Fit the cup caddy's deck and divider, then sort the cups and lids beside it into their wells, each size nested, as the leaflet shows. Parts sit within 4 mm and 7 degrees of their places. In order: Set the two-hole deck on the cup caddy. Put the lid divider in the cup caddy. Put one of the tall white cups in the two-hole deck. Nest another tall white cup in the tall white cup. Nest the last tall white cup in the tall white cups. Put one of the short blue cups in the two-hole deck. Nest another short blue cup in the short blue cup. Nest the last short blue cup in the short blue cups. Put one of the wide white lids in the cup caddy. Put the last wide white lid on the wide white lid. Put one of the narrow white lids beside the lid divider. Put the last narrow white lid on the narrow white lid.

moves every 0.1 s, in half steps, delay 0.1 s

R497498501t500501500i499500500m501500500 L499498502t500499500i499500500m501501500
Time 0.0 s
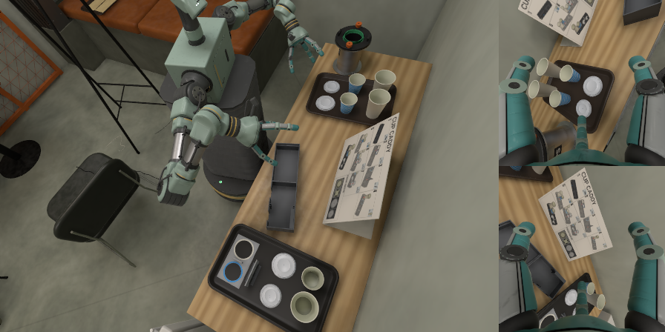C563 R498684364584554502523467409142t500418647i571541647m429541647e406697329 L532722486539560430409515462142t500582647i571459647m429459647e497709592

R497506496498498504500t500509500i492496500m508496500 L502494513502498501500t500491500i492505500m508505500
R499522490495496509500t500512500i490494500m510494500 L507486529505494503500t500488500i490506500m510506500
R500544479490494515500t500511500i491494500m509494500 L512474552511488506500t500489500i490506500m510506500
R500564470487492520500t500508499i491495499m509495499 L513464571514484508500t500492500i491505500m509505500
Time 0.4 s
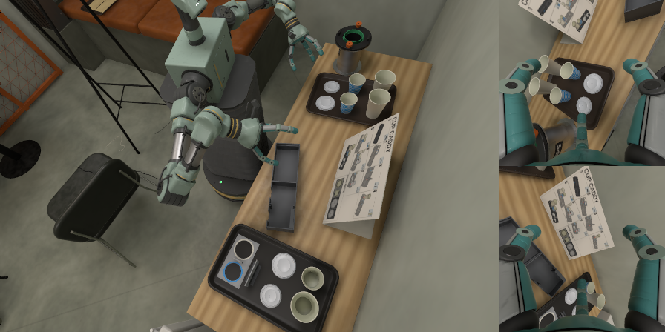C563 R498688362581558502527466410125t500429647i561535647m439535647e406698329 L534720490540563434410515459125t500571647i561465647m439465647e496705594

R499582461483490527500t500506500i491495500m509495500 L508458589518480510500t500494500i490506500m510505500
R500596454482488533500t500505500i491495500m509495500 L499454602520476513500t500495500i490506500m510505500
R499604452478486536500t500506500i490494500m510494500 L489452611522474514500t500495500i490505500m510505500
R500608450478484536500t500507500i490494500m510494500e487484499 L484452612524472515500t500493500i490506500m510506500
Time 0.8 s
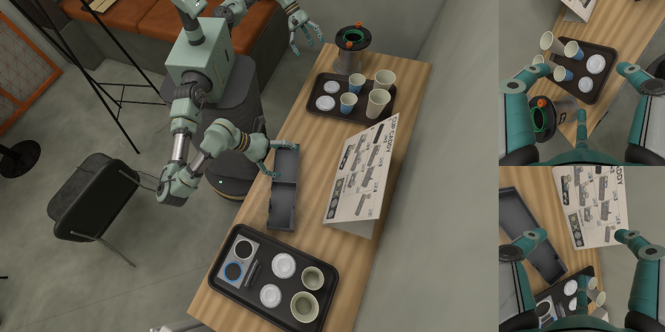C563 R498703355571571501538463415107t500436647i552530647m448530647e404700329 L535714506544572446415514450106t500564647i551470647m449470647e491698600

R502610451478484536500t500508500i490494500m510494500e495476497 L486452613525472514500t500492500i490506500m510506500
R500610450478486536500t500508500i490494500m510494500e513486498 L490452613525472514500t500492500i490506500m510506500
R501602453479488534500t500508500i490494500m510494500e524504497 L496452614525472514500t500492500i490506500m510506500
R501590457481488531500t500508500i490494500m510494500e538524501 L501452615525472516500t500492500i489506500m510506500
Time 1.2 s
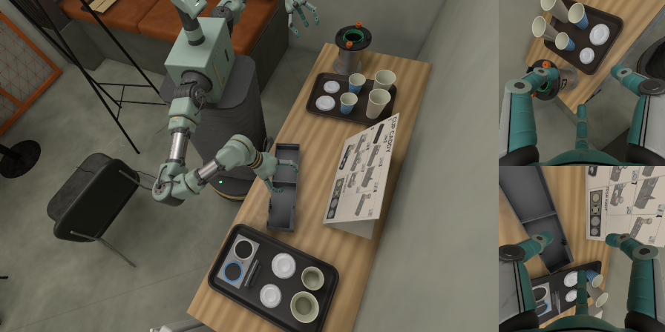C563 R498724346553585497555463425083t500445647i540523647m460523647e403697329 L533706527545582465423515438083t500555647i540477647m460477647e483688605

R499574468484490525500t500508500i489494500m511494500e538532502 L500454607524474515500t500491500i489506500m510506500
R499556477489492519500t500511500i489494500m511494500 L502458597520478513500t500489500i489506500m511506500
R499534486493496512500t500512500i489494500m511494500 L500464580518482510500t500488500i489506500m511507500
R497514494t500512500i489494500m511494500 L499474559514486508500t500488500i490506500m511507500
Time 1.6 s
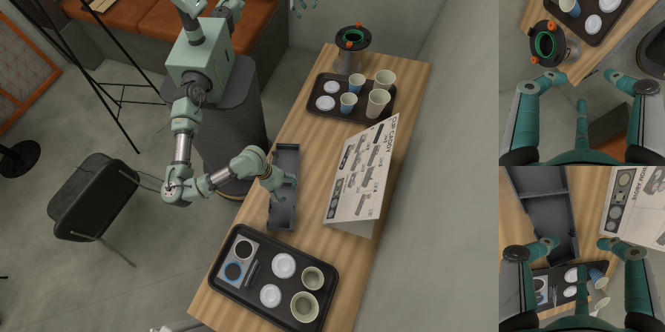C563 R498737340540591492565466432057t500456647i528516647m472516647e408701329 L534698546541589483432518429057t500544647i528484647m472483647e480684607

Rt500512500i490494500m510494500 L499484536509490505500t500487500i495503500m505503500
Rt500512500i495497500m505497500 L499492518t500487500i496503500m505503500
Rt500513500i496497500m504497500 Li498501499m502501499
Ri498499499m502499499 Lt500492497i488507495m513507495
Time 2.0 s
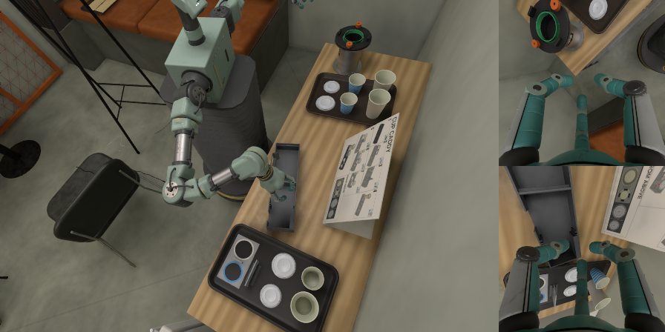C563 R498738339538592491566466433030t500473647i518511647m482511647e409702329 L534695553540591490436520426033t500527647i520488647m480489647e479682607

Rt500507497i487493494m513493494 Lt500496500i499501500m501500500
Rt500504500i499499500m501499500 Lt500492497i491505496m509505496
Rt500507497i491495496m509495496 Lt500486495i486508492m514508492
Rt500514494i486492491m514492491 Lt500500501i504498501m496498501
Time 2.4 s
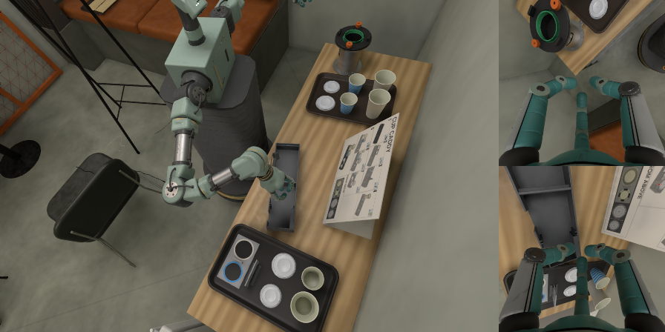C563 R498738339538592491566466433016t500480646i512507645m488507645e409702329 L534695553539591490436520426018t500520645i514492644m487492644e479682607

R496496500t500501500i499500500m500500499 L497496501
Rt500496503i509505504m491505504
hold
R497496501i507504503 Lt500501500
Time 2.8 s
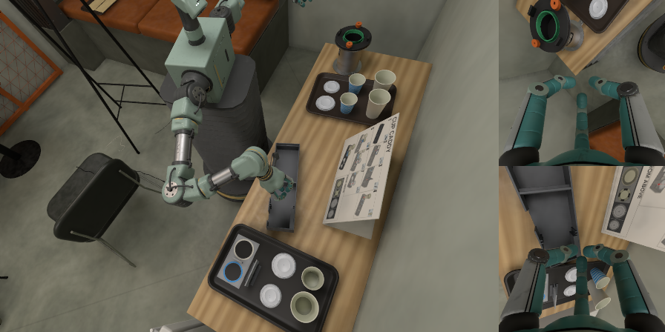C563 R498738339538592491566466433013t500483646i512507645m488507644e409702329 L534695553539591490436520426025t500521647i518490646m482490646e479682607

hold
hold
B500499499
B499492494
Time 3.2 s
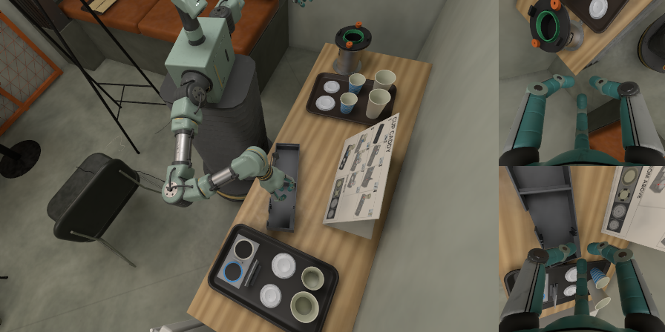C563 R498738339538592491566466433021t500481647i516509646m483509646e409702329 L534695553539591490436520426027t500522647i519489646m481489646e479682607

B497479485
L495494493503500499500 B495465476
B493454468
B492446462
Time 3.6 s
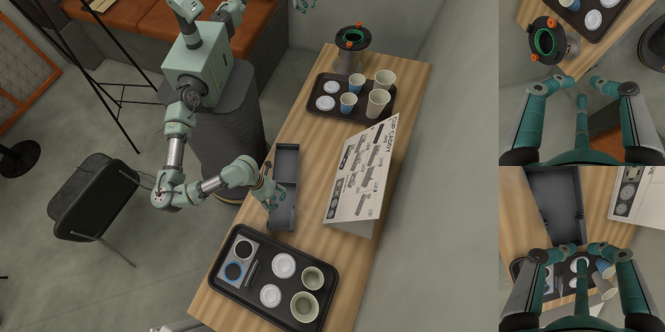C563 R484738322538592488561466429021t500481647i516509646m483509646e394702317 L534696533539591488431520431027t500522647i519489646m481489646e484682589

B492443460
B492444460
B492449463
B493457469
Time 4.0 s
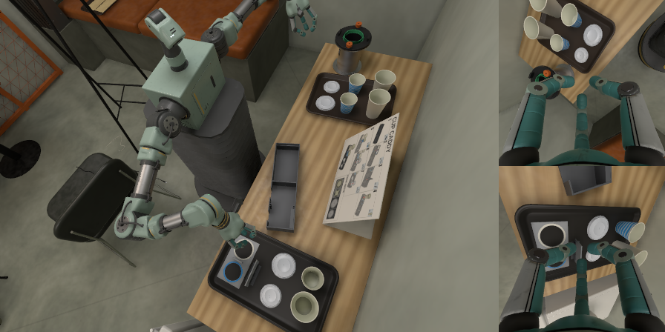C563 R459738295537592485553466422021t500481647i516509646m483509646e373702303 L530695499537591485424521438027t500522647i519489646m481489646e486682566

B495468478
B498482487
hold
L506504510
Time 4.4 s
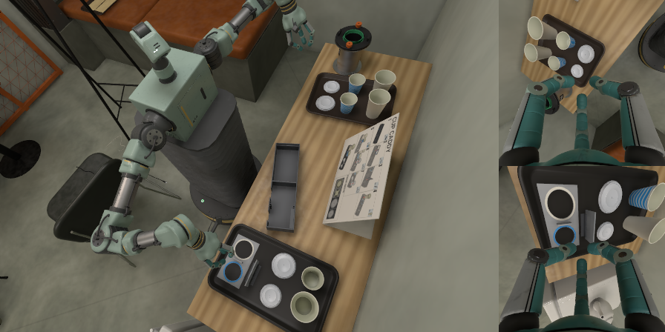C563 R443738282536592483548466419021t500481647i516509646m483509646e356702293 L527694481537591482421521443027t500522647i519489646m481489646e487682548

hold
hold
R491500495500500500500
hold
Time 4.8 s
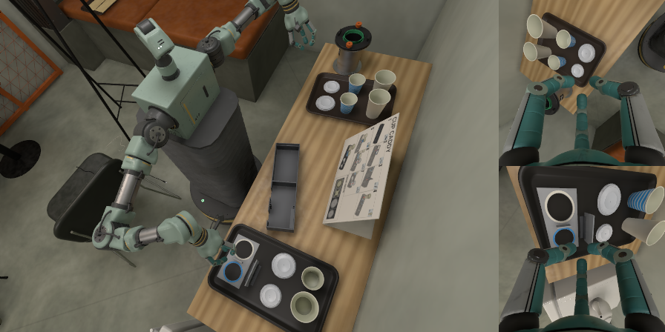C563 R445738284535592482549466420021t500481647i516509646m483509646e356702293 L528696483536591482421520443027t500522647i519489646m481489646e487682547

hold
R499498502
hold
hold
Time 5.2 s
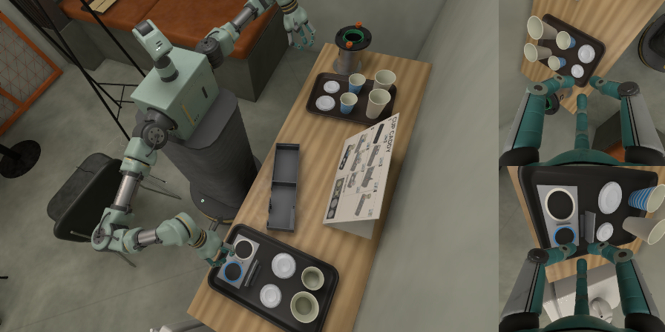C563 R444738283535592482549466420021t500481647i516509646m483509646e356702293 L528695483537591482421521443027t500522647i519489646m481489646e487682547

hold
hold
R497502501 L497500501
R497514501e503518499 L497514501e504516497
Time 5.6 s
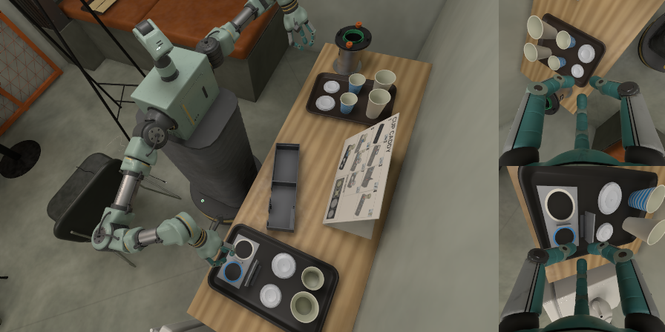C563 R445738283535592482549466420021t500481647i516509646m483509646e356702293 L528695483537591482421521443027t500522647i519489646m481489646e487682547

R497532501e503536499 L499532502e504534497
R497548501e503552499 L499550502e503550499
R497554501e502556501 L499556502e500554500
R497550501e502552501 L497552501e499550502
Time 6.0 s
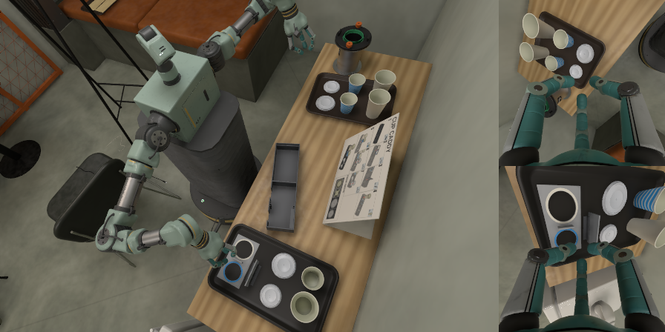C563 R444746283535592482549466420021t500481647i516509646m483509646e355709293 L528703483537591482421521443027t500522647i519489646m481489646e487689548

R497542501e503546499 L497542501e501544498
R499528502e505542498 L497528501e507538495
L497512501
hold
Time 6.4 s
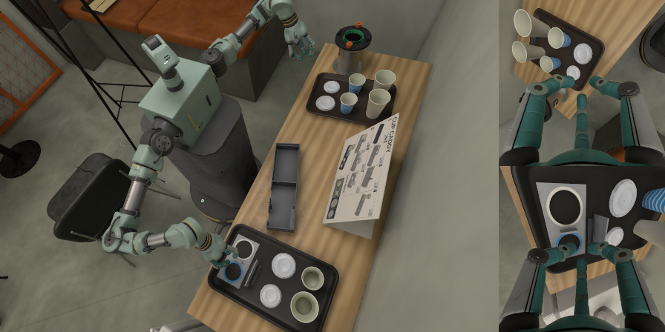C563 R444753283535592482549466420021t500481647i516509646m483509646e355715293 L528710483537591482421520443027t500522647i519489646m481489646e487695548

hold
hold
hold
hold
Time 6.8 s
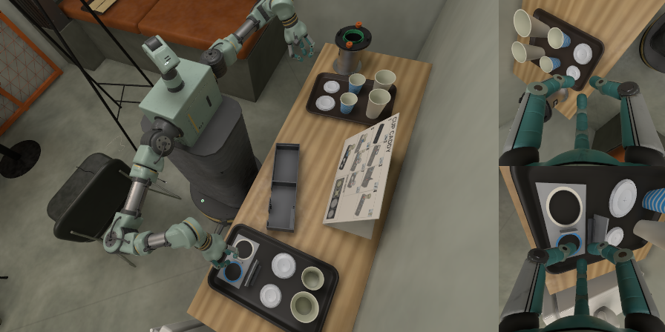C563 R445752283535592482549466420021t500481647i516509646m483509646e356716293 L528710483537591482421521443027t500522647i519489646m481489646e487696547

R489510499
R483522498
R480536498
R484544500
R490544501
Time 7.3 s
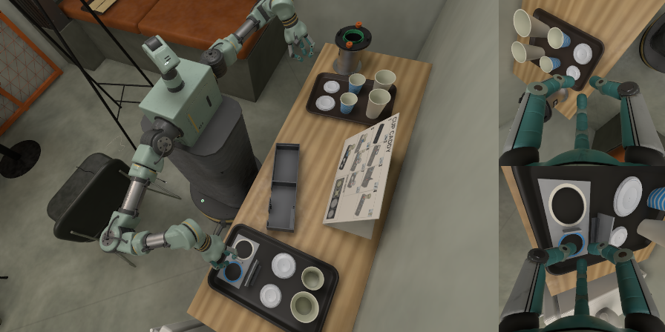C563 R443756283535592482549466420021t500481647i516509646m483509646e353715294 L528710483536591482421520443027t500522647i519489646m481489646e487696547

R496536500
R497520501
R497508501
hold
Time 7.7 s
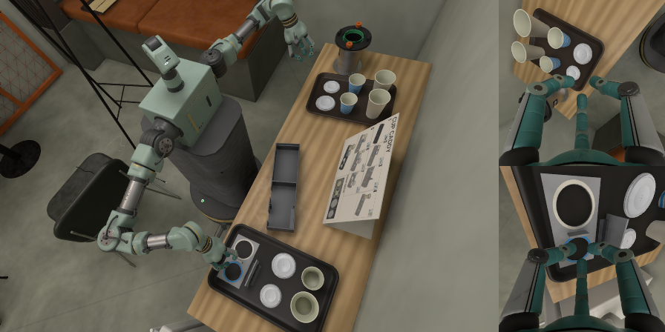C563 R442763283535592482549466420021t500481647i516509646m483509646e351715294 L528710483536591482421520443027t500522647i519489646m481489646e487696547

hold
hold
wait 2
R504508500
R511520501
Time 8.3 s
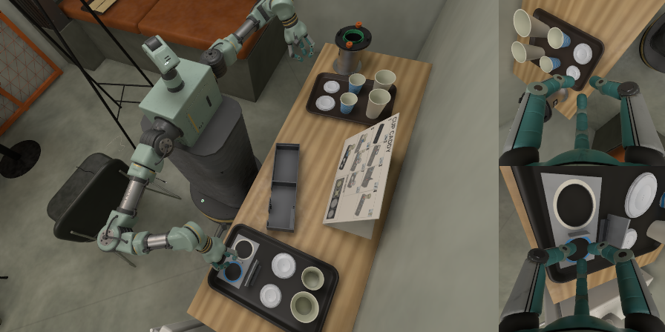C563 R442764282535592482549466420021t500481647i516509646m483509646e351716294 L528710483537591482421521443027t500522647i519489646m481489646e487696547

R517530502
R517534502
R515534501
R512534500
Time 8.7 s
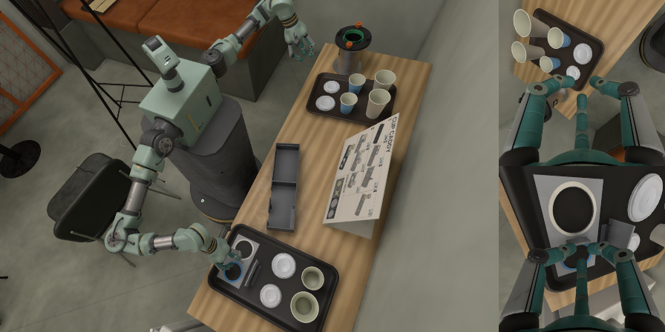C563 R445769283535592482549466420021t500481647i516509646m483509646e354721295 L528710483537591482421521443027t500522647i519489646m481489646e487696547

R507530499
R504526500
R500516500
R500506500
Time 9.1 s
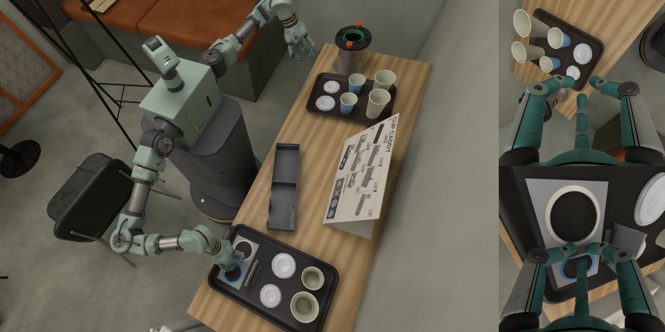C563 R447775282535592482549466420021t500481647i516509646m483509646e355725295 L528710483537591482421520443027t500522647i519489646m481489646e487696547

hold
Rt500504500i497498500m503498500
Rt500505500i496498500m504498500
R497498501t500505500
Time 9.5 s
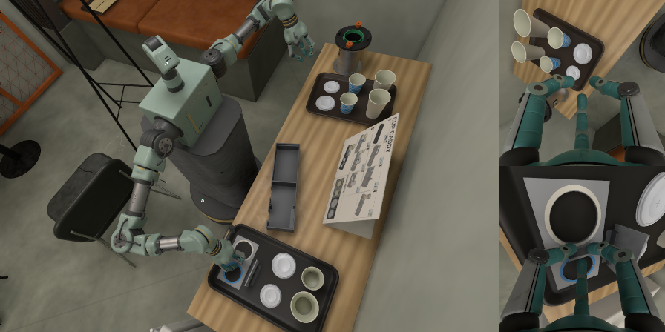C563 R447775282535592482549466420019t500483647i515509647m484509646e356726295 L528710483537591482421521443027t500522647i519489646m481489646e487696547

Rt500505500i496498500m504498500
Rt500505500i496498500m504498500
Rt500505500i496498500m504498500
Rt500505500i496497500m504497500
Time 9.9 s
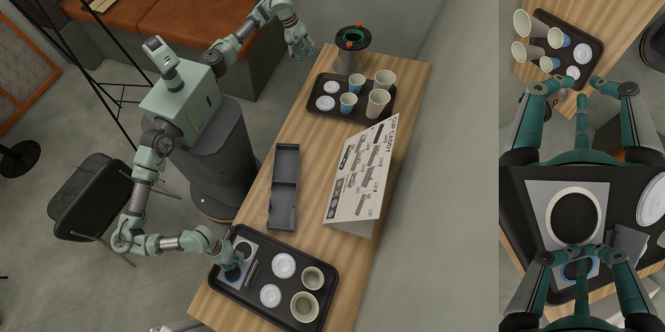C563 R447776282535592482549466420008t500489647i511506647m488507647e356726295 L528710483537591482421521443027t500522647i519489646m481489646e487696547

Rt500500499i495497500m500500499
Rt500499499m500500499
Rt500501499m502498499
Rt500508497i493497495m509494496
Rt500512495i488494491m515491492
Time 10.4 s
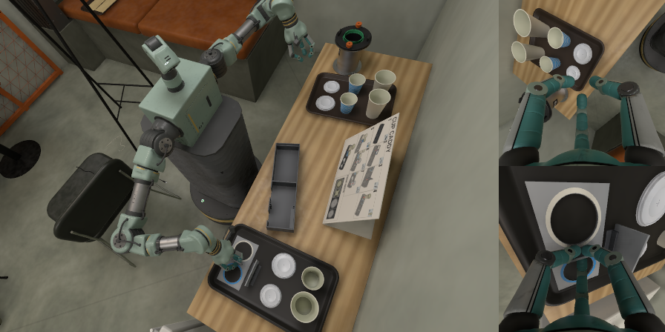C563 R447776282535592482549466420006t500490646i508504647m488507647e356726295 L528710483537591482421520443027t500522647i519489646m481489646e487696547

Rt500514493i484491488m519489488
hold
Ri485492490
hold
